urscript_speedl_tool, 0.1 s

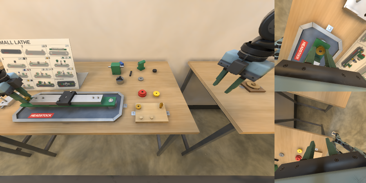R 337 251 268, -1 100 1, 46 1 -89, 37. L -577 370 305, 1 100 1, -30 0 95, 28. Base. Head 0 46. Camera 441, 0 72 69, 100 0 0

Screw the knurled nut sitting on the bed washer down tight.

speedl(in_tool([0.000, 0.000, 0.000, 0.00, 0.00, 0.00]), a=5) # right
rq_move(170) # right
speedl(in_tool([-0.003, -0.006, 0.000, 0.01, 0.00, 2.13]), a=5) # left
rq_move(255) # left
set_base([0.000, 0.000, 0.00])
set_head([0.00, 0.00])
